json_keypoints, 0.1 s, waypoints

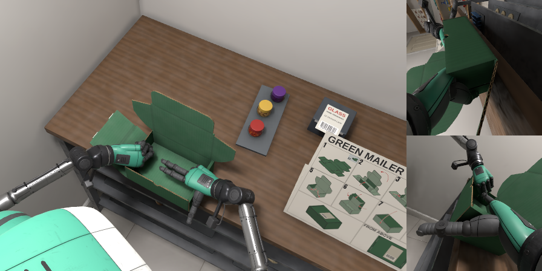R 471 36 11, 5 38 -92, 11 92 39, 96, tips 102 -15 79, 27 146 94, 4 156 100, -9 28 89, -17 31 80. L 521 211 42, 87 3 -50, -4 100 -1, 0, tips 12 -39 124, 25 -50 126, 7 -51 124, -10 -43 56, -22 -41 51. Base. Camera 39 -180 1124, 48 19 -85, 45 -89 5
{"right": {"points": [464.5, -9.8, 121.3, 464.4, -16.8, -11.8, 476.9, 89.4, 33.2], "thumb": [102.3, -14.6, 78.5], "index": [26.9, 146.2, 93.8], "middle": [3.9, 155.7, 99.5], "ring": [-9.0, 28.0, 88.8], "little": [-16.6, 31.2, 80.1]}, "left": {"points": [417.1, 207.4, 102.3, 520.6, 220.7, 42.2, 521.4, 200.7, 42.4], "thumb": [11.8, -38.5, 123.8], "index": [25.1, -49.5, 125.5], "middle": [7.1, -51.3, 124.0], "ring": [-10.5, -43.0, 56.2], "little": [-22.0, -41.5, 50.9]}, "base": [0.0, 0.0, 0.000]}

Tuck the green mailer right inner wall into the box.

{"right": {"points": [469.5, -10.0, 118.5, 467.6, -10.4, -14.8, 483.9, 93.0, 35.2], "thumb": [102.0, -11.9, 81.0], "index": [26.9, 146.4, 93.9], "middle": [4.0, 156.8, 98.0], "ring": [-8.5, 23.7, 80.1], "little": [-15.4, 27.9, 73.5]}, "left": {"points": [416.3, 209.5, 89.2, 521.6, 221.8, 32.2, 522.1, 201.8, 32.1], "thumb": [18.7, -67.4, 110.4], "index": [18.7, -33.8, 118.4], "middle": [5.2, -40.6, 118.0], "ring": [-10.7, -43.3, 56.1], "little": [-21.6, -41.5, 50.9]}, "base": [-0.3, 0.0, 0.000]}
